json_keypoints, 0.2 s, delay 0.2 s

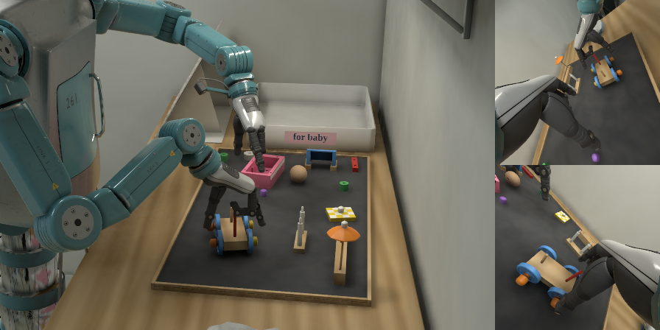R 447 -10 78, -2 7 -100, 97 24 0, 66, tips 15 -8 124, 15 102 125, 6 44 74. L 448 199 132, 1 0 -100, -57 82 -1, 70, tips 15 11 123, 16 -105 124, 6 -44 74. Base. Camera 659 -1489 791, -12 92 -37, 99 13 1
{"right": {"points": [449.1, -18.2, 197.3, 405.2, -20.7, 77.7, 488.5, 0.3, 77.5], "thumb": [15.0, -8.4, 124.1], "index": [15.3, 101.6, 125.1], "middle": [6.1, 43.5, 74.4]}, "left": {"points": [447.1, 199.0, 252.4, 422.3, 235.5, 132.1, 473.7, 161.7, 132.7], "thumb": [15.2, 10.7, 123.3], "index": [15.7, -104.7, 124.0], "middle": [6.1, -43.6, 74.3]}, "base": [0.0, 0.0, 0.000]}

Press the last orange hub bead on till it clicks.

{"right": {"points": [449.1, -18.2, 203.8, 405.5, -20.7, 84.2, 488.1, 0.2, 83.9], "index": [15.5, 101.3, 124.8], "middle": [6.1, 43.4, 74.9]}, "left": {"points": [446.3, 195.4, 251.4, 421.1, 230.7, 131.1, 473.2, 159.4, 131.7], "thumb": [15.1, 10.3, 124.0], "index": [15.6, -103.5, 124.4], "middle": [5.7, -44.0, 73.9]}, "base": [0.0, 0.2, 0.000]}
